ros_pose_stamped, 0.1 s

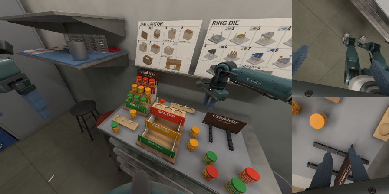R 515 -362 206, 0 0 -100, 100 9 0, 28. L 296 294 394, 0 0 -100, 0 -100 0, 110. Base. Head -2 36. Camera 117 -4 563, 81 -3 -59, -4 -100 0
right_pose: {position: {x: 0.5149, y: -0.3624, z: 0.2058}, orientation: {x: -0.676, y: -0.737, z: -0.002, w: 0.001}}
right_gripper: {position: 0.0284}
left_pose: {position: {x: 0.2957, y: 0.2937, z: 0.3936}, orientation: {x: 1.000, y: 0.000, z: 0.000, w: 0.000}}
left_gripper: {position: 0.1100}
base: {forward: 0.0000, left: 0.0000, turn_left: 0.000}
head: {pan: -0.042, tilt: 0.625}

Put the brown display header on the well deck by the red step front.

right_pose: {position: {x: 0.5113, y: -0.4141, z: 0.1896}, orientation: {x: -0.752, y: -0.660, z: 0.000, w: -0.001}}
left_pose: {position: {x: 0.2957, y: 0.2937, z: 0.3935}, orientation: {x: 1.000, y: 0.000, z: 0.000, w: 0.000}}
base: {forward: 0.0000, left: -0.0001, turn_left: 0.000}
